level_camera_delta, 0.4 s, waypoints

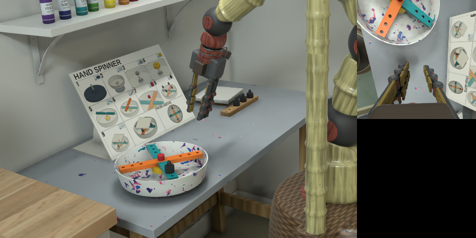R 15 547 1517, -25 96 15, -73 -29 61, 36. Base. Camera 703, -3 35 93, 100 8 0

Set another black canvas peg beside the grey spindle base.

R552512639505521499500 B500500500
